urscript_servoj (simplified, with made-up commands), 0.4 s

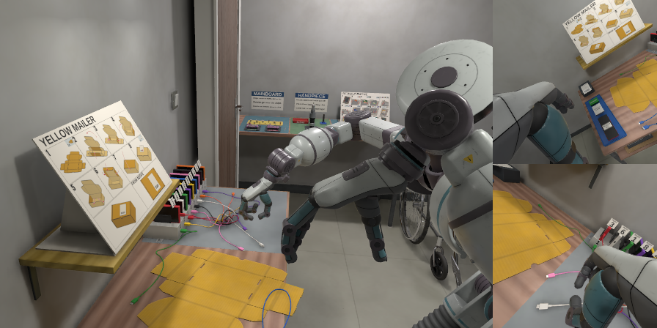R joints 105 79 -91 122 -118 51 -135, 623 -344 96, -9 8 -99, 98 16 -8, 6, tips 24 39 133, 26 78 136, 8 55 93. L joints 25 83 51 130 92 -101 35, 458 449 479, 0 0 -100, -100 0 0, 119, tips 21 14 152, 30 -130 154, 6 -130 154. Torso joints 420. Base. Camera 566 998 825, 7 -94 -35, -100 -8 2
right: servoj([1.8323, 1.3842, -1.5854, 2.1340, -2.0667, 0.8917, -2.3594])
right: rq_move(241)
right: set_thumb([0.024, 0.039, 0.133])
right: set_index([0.026, 0.078, 0.136])
right: set_middle([0.008, 0.055, 0.093])
left: servoj([0.4336, 1.4411, 0.8921, 2.2747, 1.6069, -1.7701, 0.6167])
left: rq_move(0)
left: set_thumb([0.021, 0.014, 0.152])
left: set_index([0.030, -0.130, 0.154])
left: set_middle([0.006, -0.130, 0.154])
set_torso([0.420])
set_base([0.000, 0.000, 0.0000])

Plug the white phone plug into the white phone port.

right: servoj([1.7772, 1.3700, -1.6396, 2.0301, -1.8867, 0.6622, -2.8061])
right: rq_move(240)
right: set_middle([0.008, 0.055, 0.092])
set_base([0.000, 0.000, -0.0005])
